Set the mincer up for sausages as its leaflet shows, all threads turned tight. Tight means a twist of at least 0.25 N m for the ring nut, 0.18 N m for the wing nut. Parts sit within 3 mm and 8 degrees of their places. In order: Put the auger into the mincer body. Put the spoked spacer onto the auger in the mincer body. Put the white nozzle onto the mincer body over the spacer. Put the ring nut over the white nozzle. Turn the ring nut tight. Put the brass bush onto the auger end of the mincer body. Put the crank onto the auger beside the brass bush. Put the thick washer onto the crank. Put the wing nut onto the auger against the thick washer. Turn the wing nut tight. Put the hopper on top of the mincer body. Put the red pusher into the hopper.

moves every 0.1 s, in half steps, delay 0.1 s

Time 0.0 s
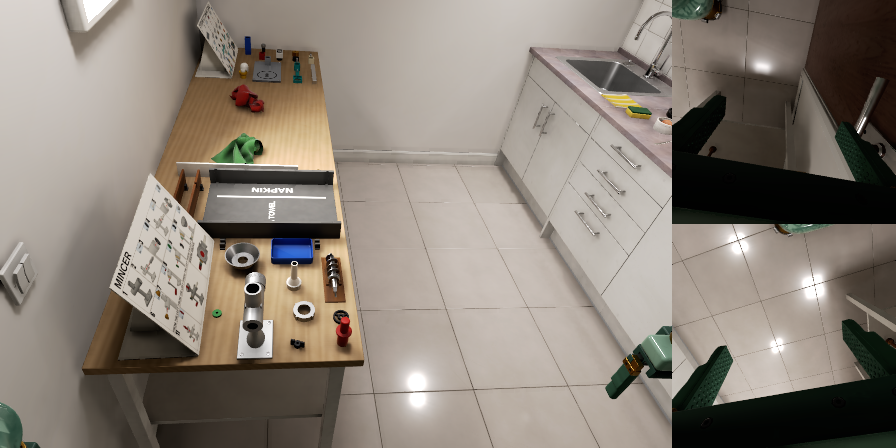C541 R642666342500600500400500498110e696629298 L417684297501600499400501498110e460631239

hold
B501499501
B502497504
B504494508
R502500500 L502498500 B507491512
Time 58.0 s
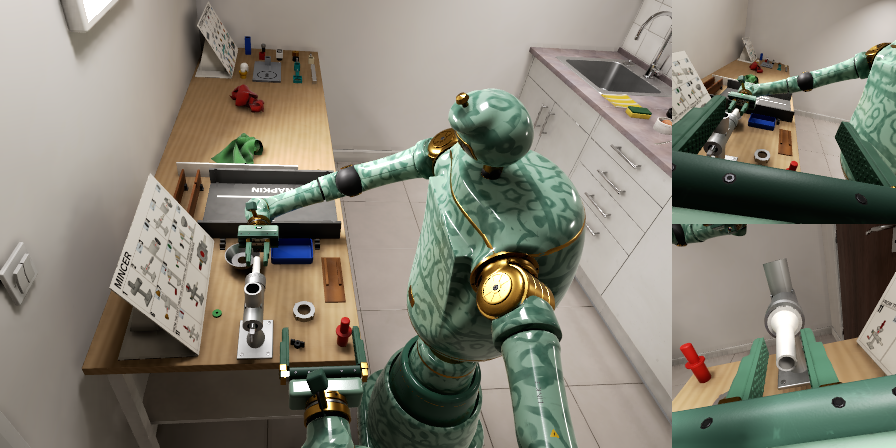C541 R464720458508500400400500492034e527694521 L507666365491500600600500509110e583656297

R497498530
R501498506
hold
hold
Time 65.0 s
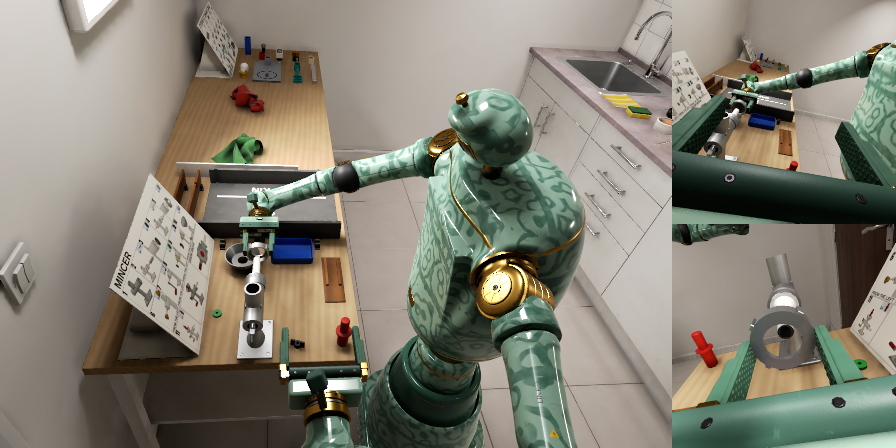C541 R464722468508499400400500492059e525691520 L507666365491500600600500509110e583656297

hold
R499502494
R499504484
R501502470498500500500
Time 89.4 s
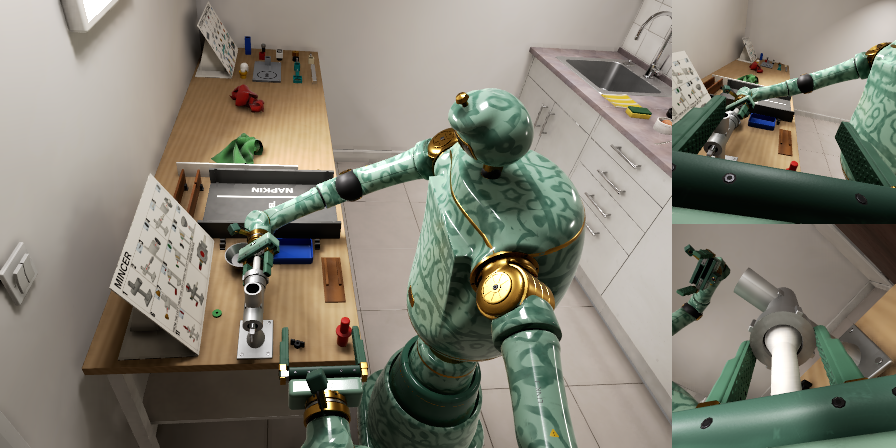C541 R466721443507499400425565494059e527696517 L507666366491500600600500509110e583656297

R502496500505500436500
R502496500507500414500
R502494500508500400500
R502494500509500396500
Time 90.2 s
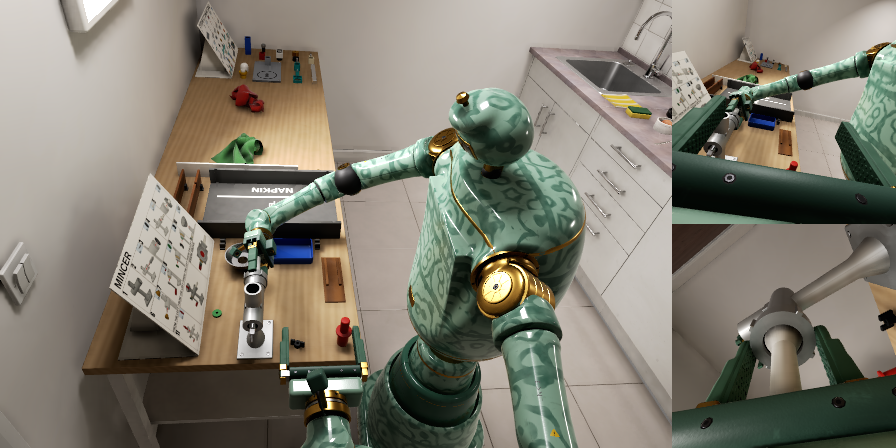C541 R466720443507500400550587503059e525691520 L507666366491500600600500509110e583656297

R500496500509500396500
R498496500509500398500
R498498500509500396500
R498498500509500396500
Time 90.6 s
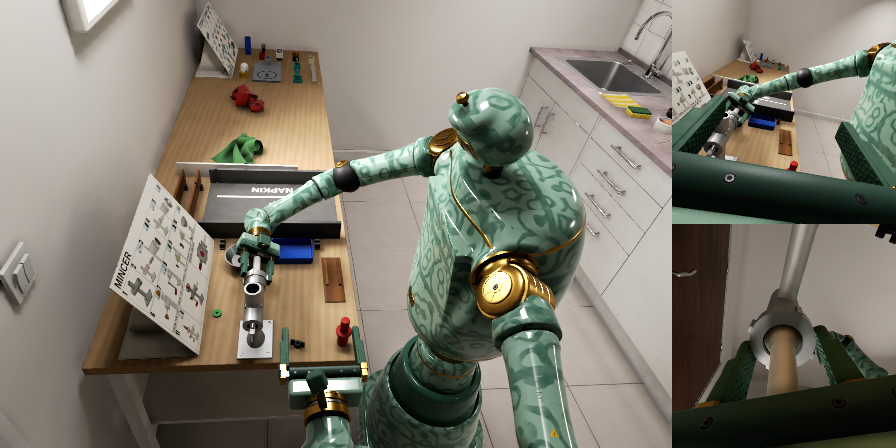C541 R466719442507500400593537507059e524690520 L507666365491500600600500509110e583656297

R498498500509500396500
R498500500509500396500
R498500500509500396500
R500500500509500396500
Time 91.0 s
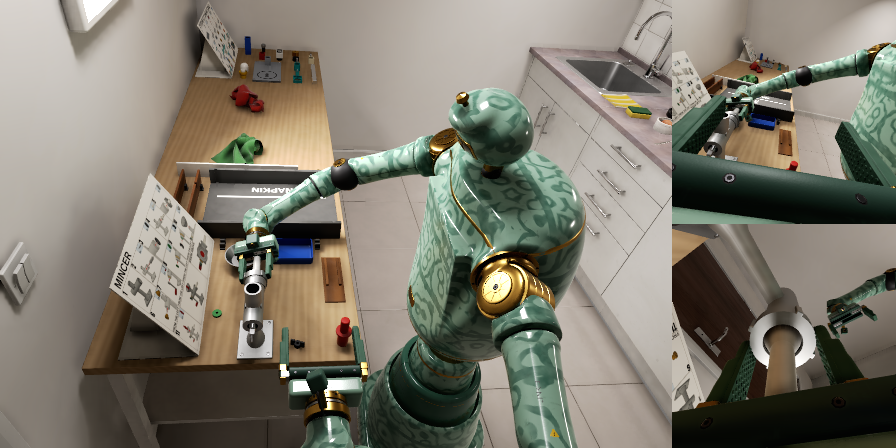C541 R465719442508500400592462507059e522687519 L507666365491500600600500509110e583656297

R500502500509500396500
R500502500509500396500
R502502500509500396500
R502502500509500396500e488486495
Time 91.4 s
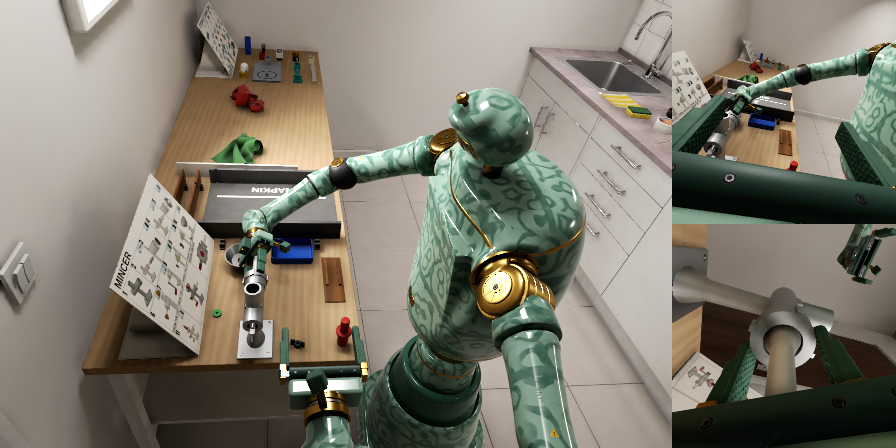C541 R464720442508500400540409504059e521686517 L507666365491500600600500509110e583656297

R502502500508498406500
R504502500507498420500
R504500500505500446500
R504500500502500474500
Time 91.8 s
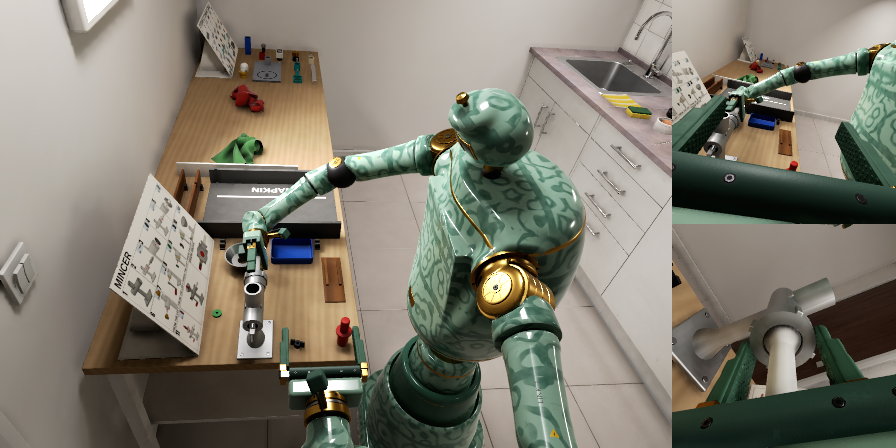C541 R464720442508499400476403499059e519683516 L507666365491500600600500509110e583656297

hold
hold
R502500500500498498517
hold
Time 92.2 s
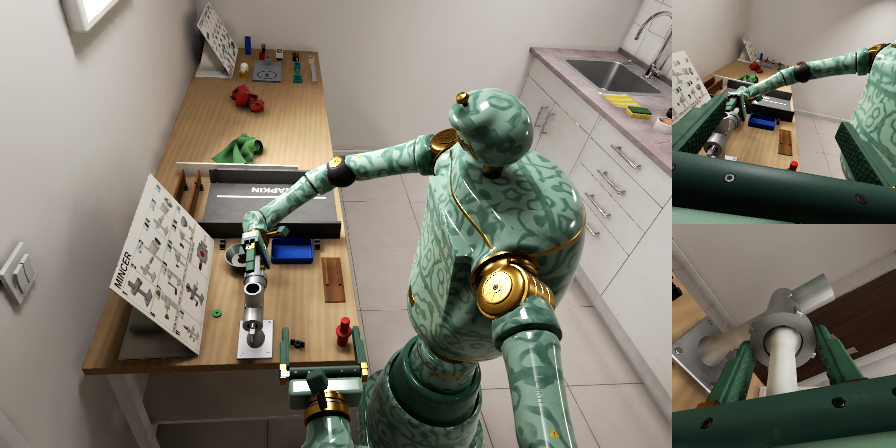C541 R465720442508499400473404498073e519683516 L507666365491500600600500509110e583656297

R500498500500500498500
hold
R500498502
R501500510
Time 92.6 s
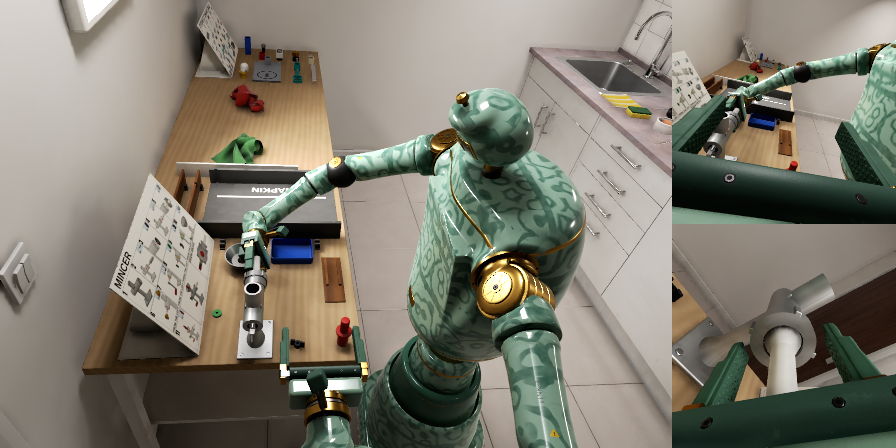C541 R465720442508499400472404498076e519683516 L507666366491500600600500509110e583656297

R500500522499500506500
R498498546498500524500
R494496572496500544500
R495498586495500554500
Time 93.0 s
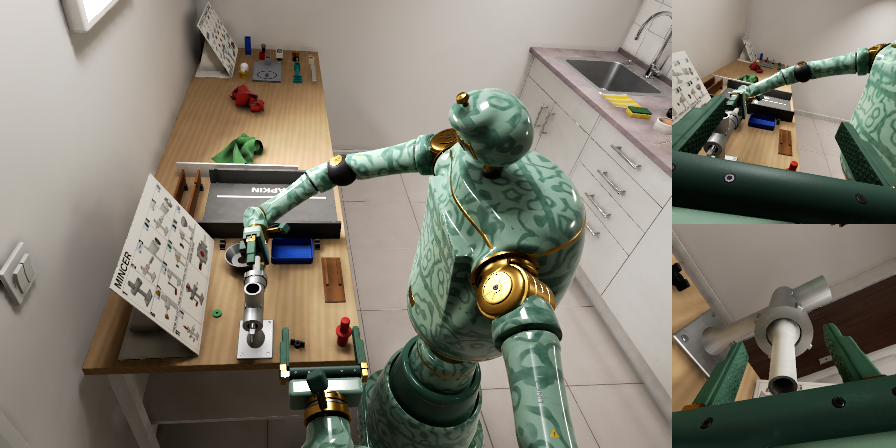C541 R464720451508500400489401500076e520683519 L507666365491500600600500509110e583656297

R495498584495500554500
R496498568496500544500
R498498548497500532500
R500498524498498518500
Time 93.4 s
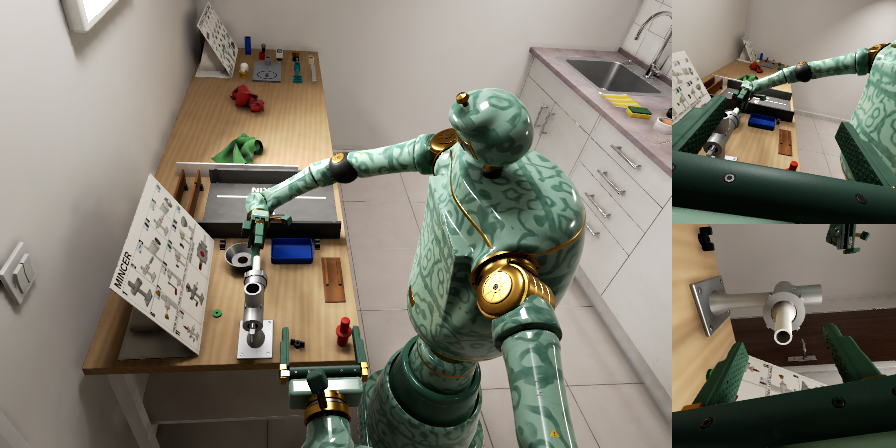C541 R463720466508500400521402502076e521684522 L507666366491500600600500509110e583656297

R499498508
hold
hold
hold
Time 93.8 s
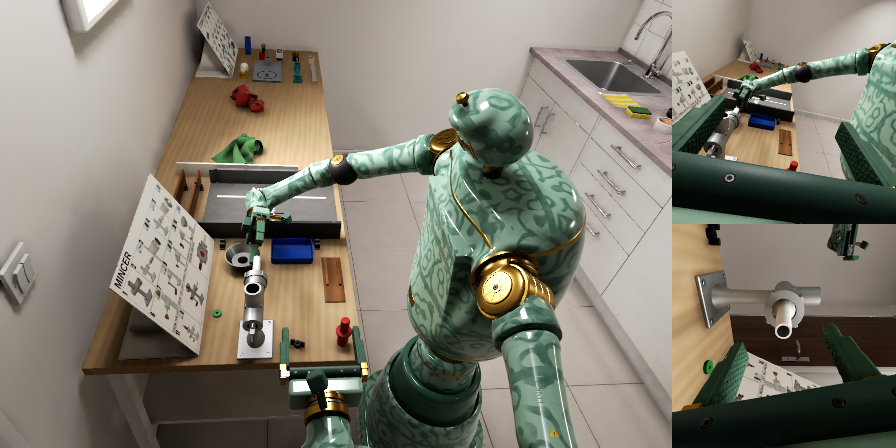C541 R463720467508500400524403502076e521684520 L507666365491500600600500509110e583656297

R502498500
R504488504501500510470
R505470510506498527500
R506446523514494549500
R509422533520492570500
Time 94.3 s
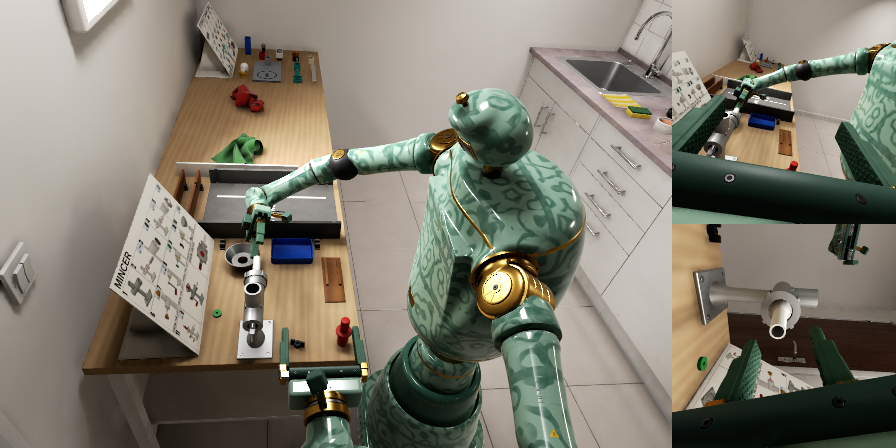C541 R463716468509504401536407500046e522678530 L507666365491500600600500509110e583656297

R514410547523488584500
R521414564525482586500
R523422582523476586500
R526430595523472584500
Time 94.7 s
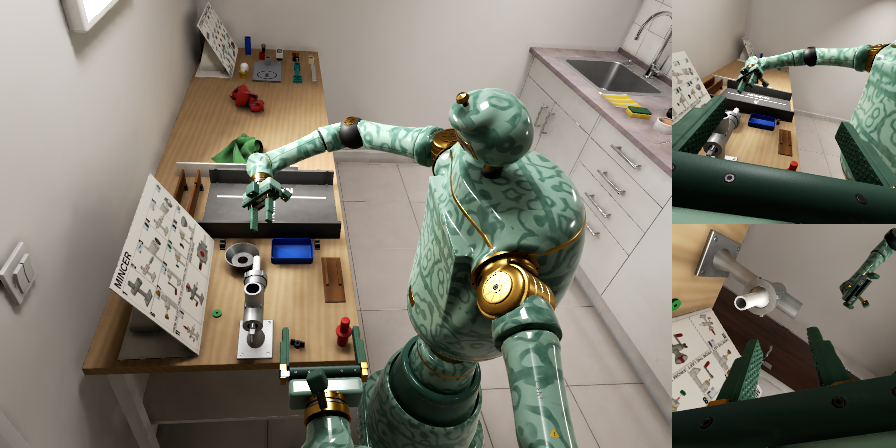C541 R467698479509527404583444493046e530661549 L507666365491500600600500509110e583656297

R529440605523468580500
R532448615523464578500
R536458621524460574500
R538466626522458570500e545458534
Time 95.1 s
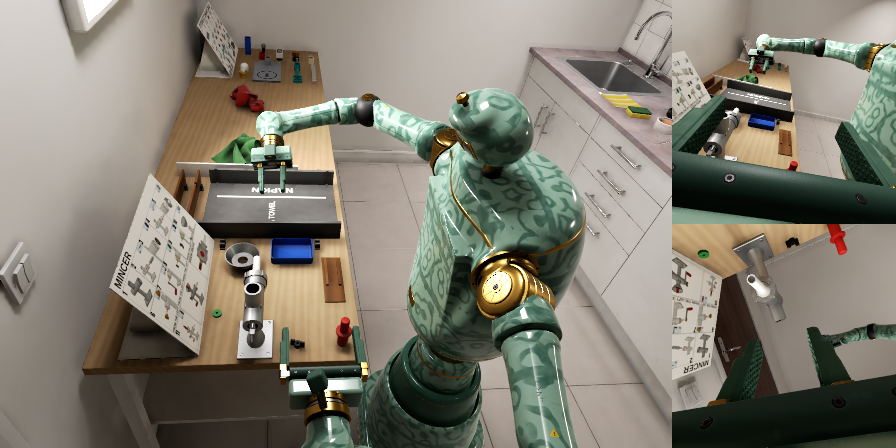C541 R472688498508545411600493506046e538653557 L507666366491500600600500509110e583656297

R537476628523456564500
R537484630523452562500
R537490632523450558500
R537496632522448554500
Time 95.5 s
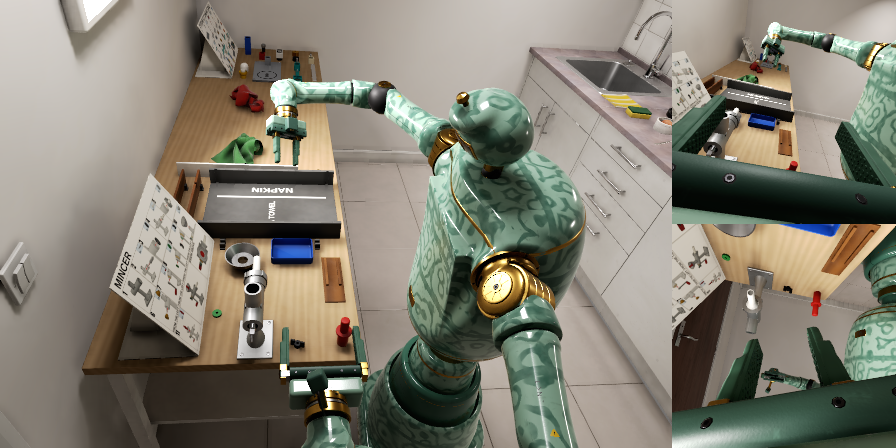C541 R481682528507565424581541543046e550645564 L507666366491500600600500509110e583656297

R539502632522446552500
R539510632524442550500
R539518632524438548500
R539524632524436544500
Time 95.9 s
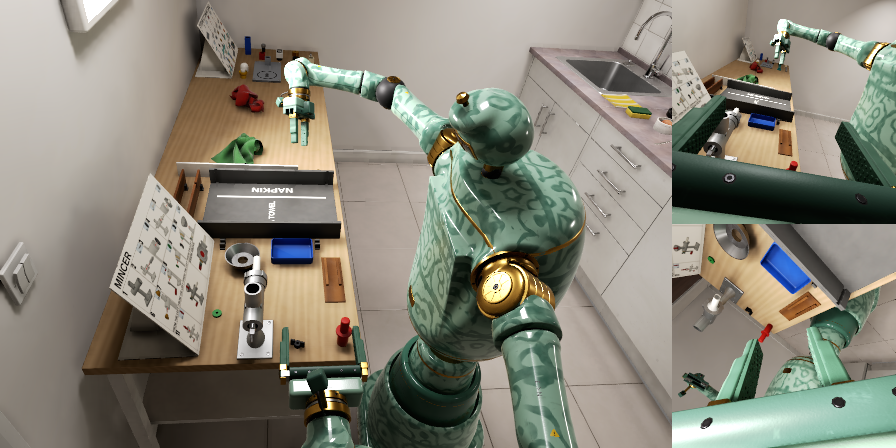C541 R487683552506577437544555571046e554644566 L507666366491500600600500509110e583656297

R537532632525432542500
R537540630527428540500
R536550623527424536500
R534562617529420533500
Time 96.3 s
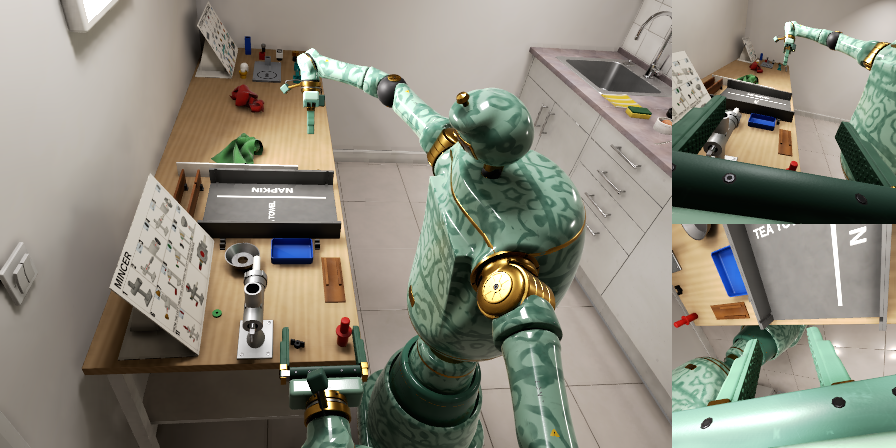C541 R495690579504589454487546588046e554643566 L507666366491500600600500509110e583656297

R531572607530418531500
R528580595530416527500
R523588580530414521500
R517596566531414517500
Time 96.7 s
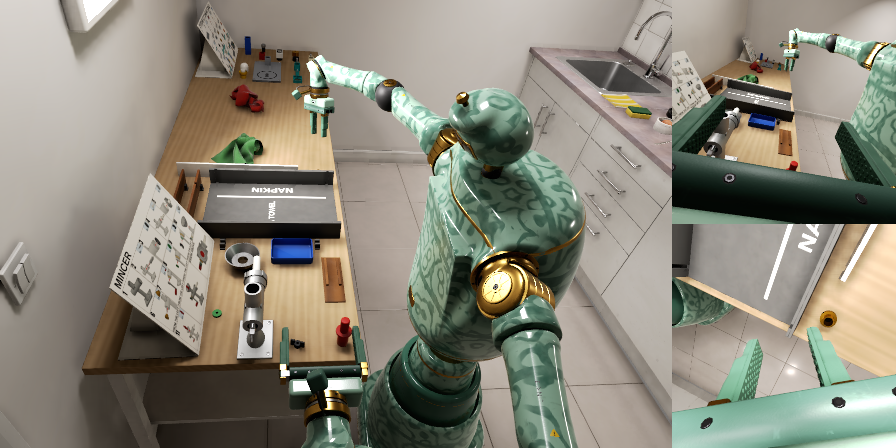C541 R501704602503597476431519570046e553647566 L507666366491500600600500509110e583656297

R510590547527424512500
R507574533521440508500
R504546520514462505500
R503520510508482503500
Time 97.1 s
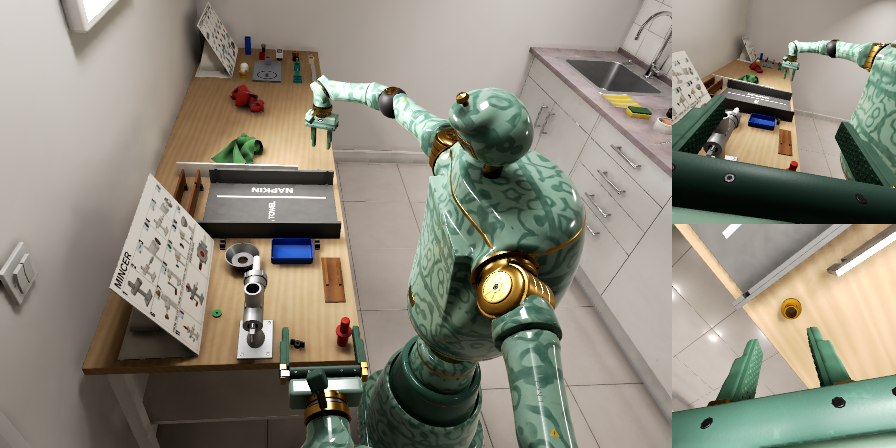C541 R504724613501600498402501522046e557653568 L507666366491500600600500509110e583656297

hold
hold
hold
R500506500 L500504500
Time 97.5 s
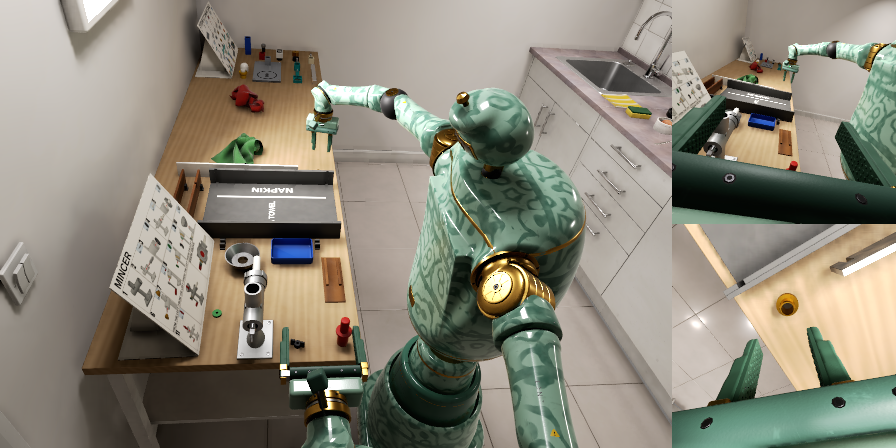C541 R504725613500600500402500518046e558653568 L507666366491500600600500509110e583656297

R500520500e500522502 L500518500e496522500
R500536500e504544504 L498536500e496538500
R500550500e502552504 L498550502e494542499
R500542500e502544504 L500542500e494532498
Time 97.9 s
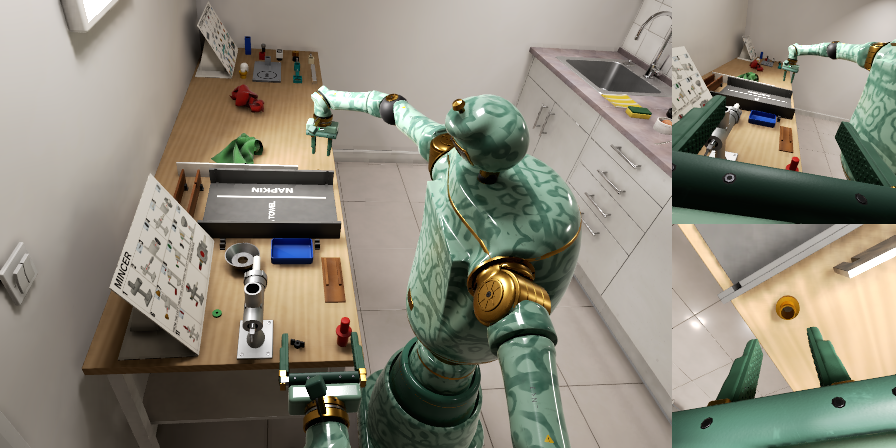C541 R504731613500600500402500518046e558658569 L507672366491500600600500509110e582660297

R502536500e503540506 L502536500e496528498
R502532500e505540506 L502532500e496524498
R500528500e507540507 L502528500e496518498
R500516500e511534507 L502516500e498506498
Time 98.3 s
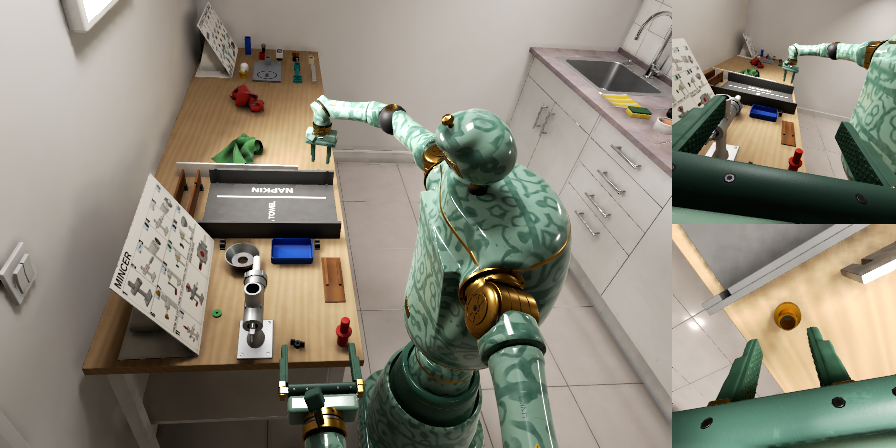C541 R504739613500600500402500518046e559667569 L507680366491500600600500509110e582666297

hold
L504498500
hold
L502502500500502500500
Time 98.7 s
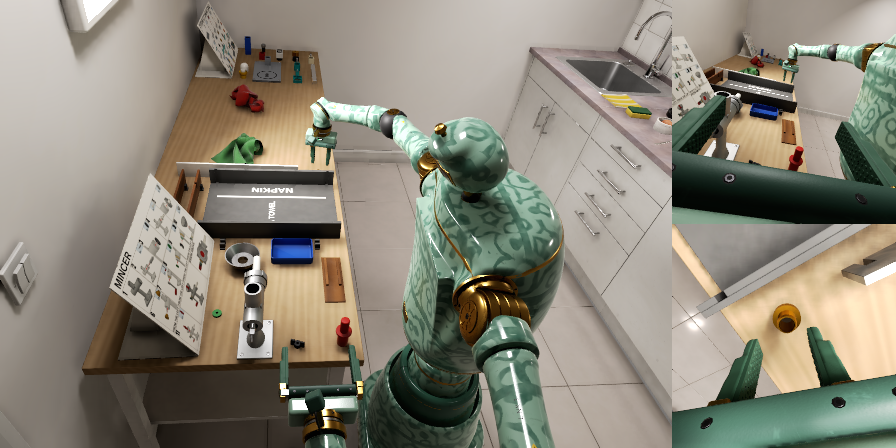C541 R504740613500600500402500518046e560671570 L507681366491500600600500509110e582666297

hold
R498512498
R494530498
R494542498
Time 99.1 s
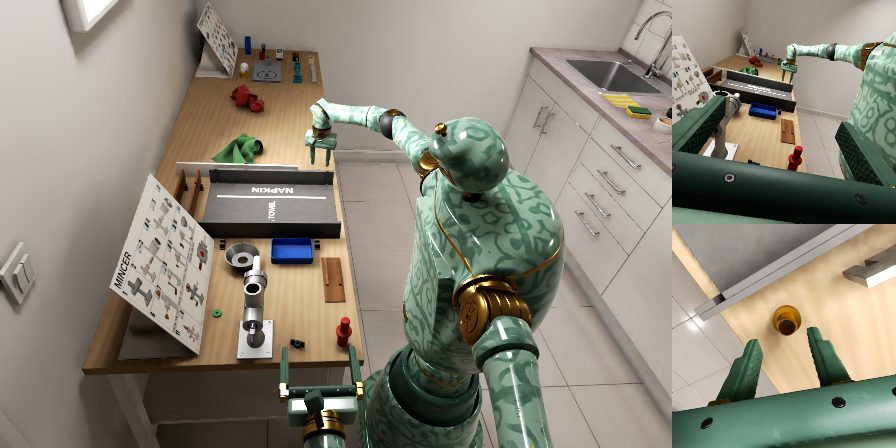C541 R504742613500600500402500518046e560672570 L507681366492500600600500508110e581667297

R494544498
R498536500
R502528500
R502516500
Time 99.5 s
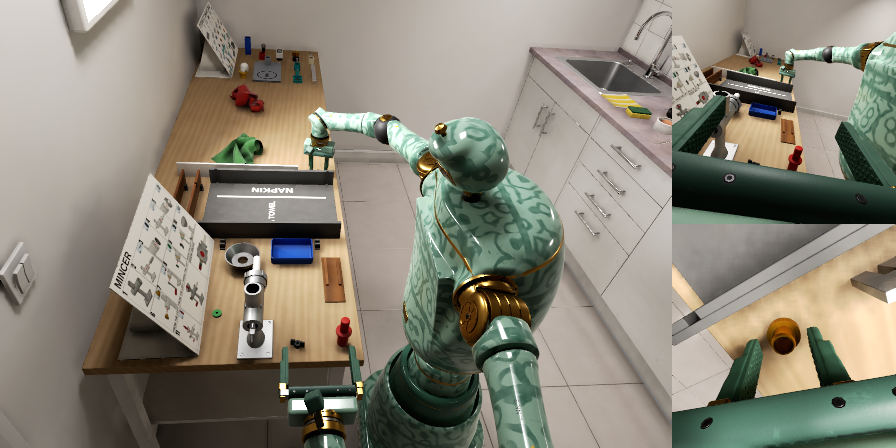C541 R502751613500600500402500518046e556676568 L507681366492500600600500508110e581667297

hold
hold
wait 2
R500500500500500500460
R500500500500500500460
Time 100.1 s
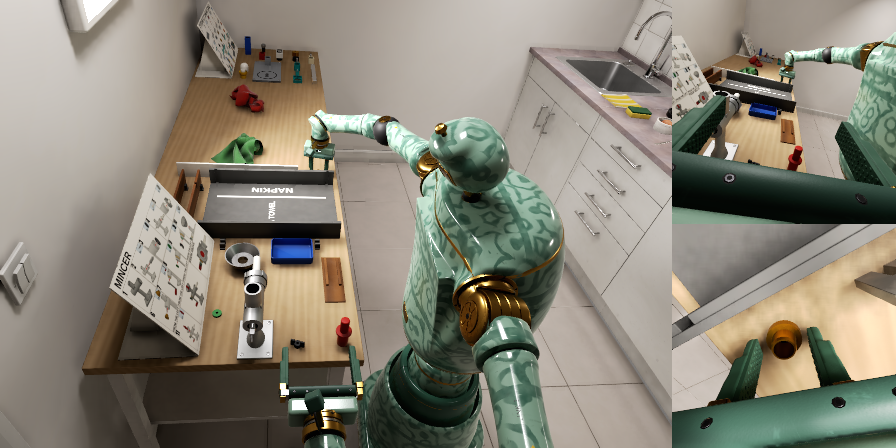C541 R503752613500600500402500518046e556677568 L507681366492500600600500508110e581667297

R500500500500500500463
R502498500
hold
hold
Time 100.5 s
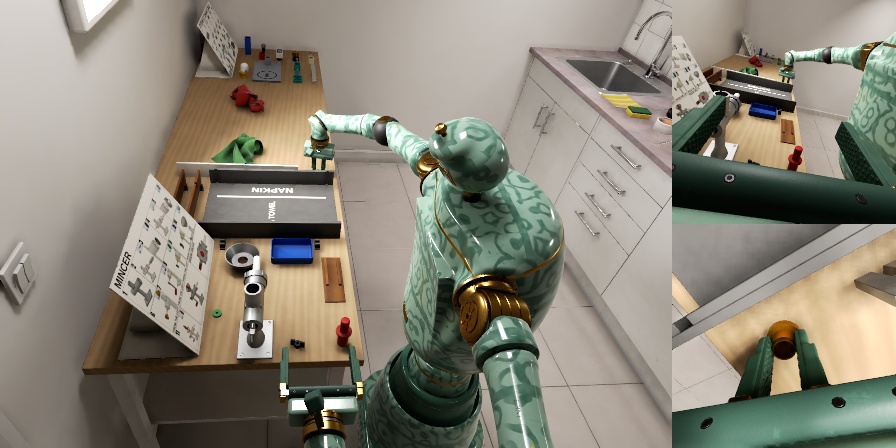C541 R503752613500600500402500518023e556677568 L507681366492500600600500508110e581667297

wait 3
R500488500
R500470498498500500500
R501438492494500499500
R501408484490498499500
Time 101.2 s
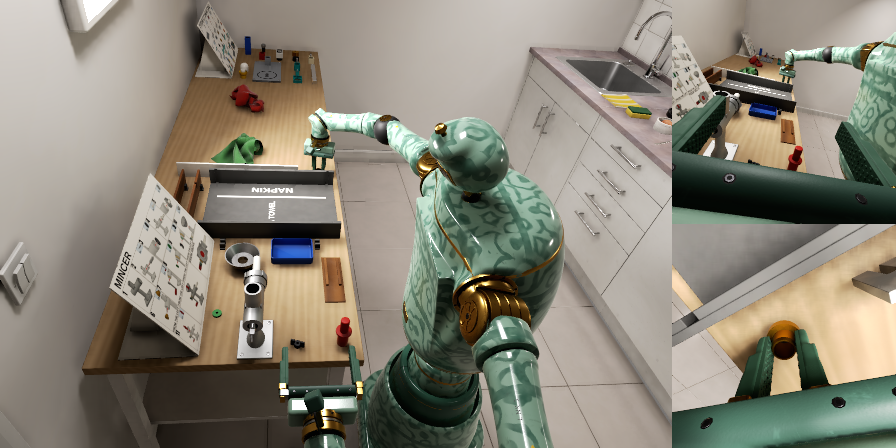C541 R502749613500600500402500518023e556675569 L507681366492500600600500508110e581667297

R500386472482498498500
R498378458474498498500
R495382441472496498500
R496388427472496498500
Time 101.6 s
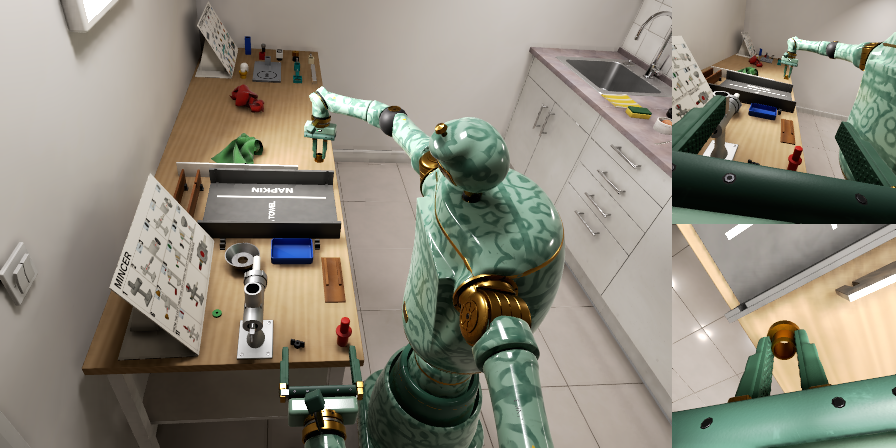C541 R502724606501599485401503516023e560667570 L507681366492500600600500508110e581668297

R495394415472496498500
R494402403472496498500
R493410395472496498500
R491418389472496500500
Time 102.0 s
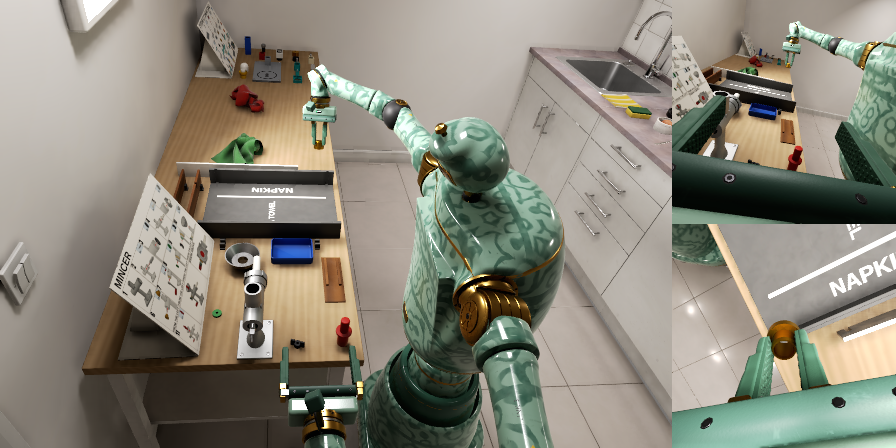C541 R501703588503594467401507512023e562663571 L507681366492500600600500508110e581668297

R492426383474496500500
R492434379474496500500
R493436375474496500500
R493440375476496500500
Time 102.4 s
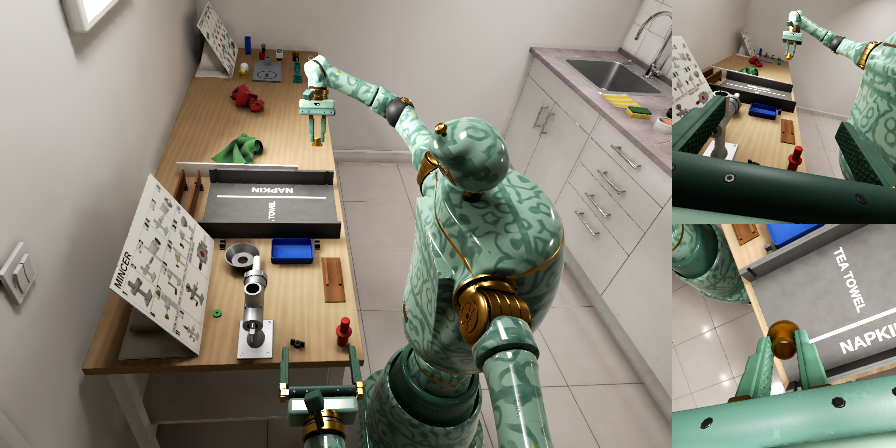C541 R500690566504588453401509508023e564662572 L507681366492500600600500508110e581668297

R493448373476496500500
R491456371476498500500
R491460367476498500500
R491460367476498502500
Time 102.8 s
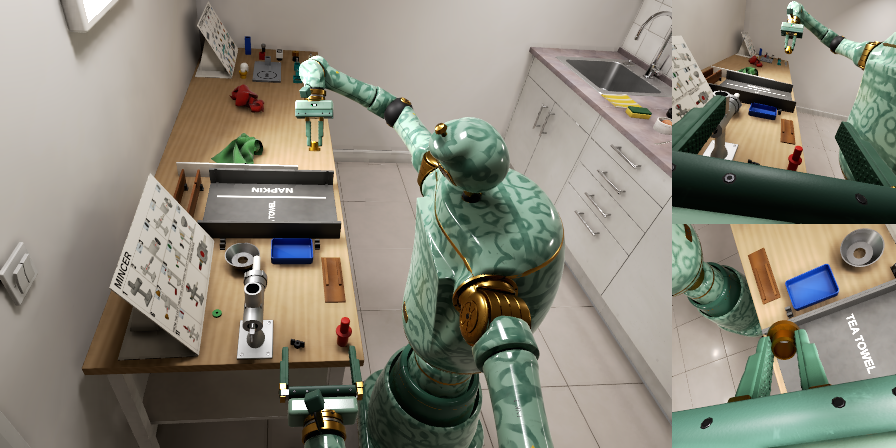C541 R498679540506580440401510504023e562662571 L507681366492500600600500508110e581667297

R493464367476498502500
R493470367476498502500e473502492
R491476365474498502500
R491480365474498502500
